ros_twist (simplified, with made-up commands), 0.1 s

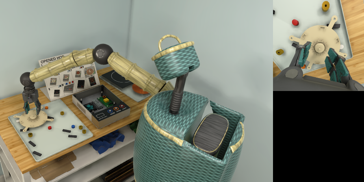R 937 42 92, -1 -1 -100, 86 51 -1, 56. Base. Camera -215 926 1233, 37 -74 -57, -86 -50 10

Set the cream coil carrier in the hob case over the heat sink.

twist: {linear: {x: -0.006, y: 0.005, z: -0.007}, angular: {x: 0.00, y: 0.00, z: 0.00}}
gripper: {position: 0.056}
cmd_vel: {linear: {x: 0.000, y: 0.000}, angular: {z: 0.00}}
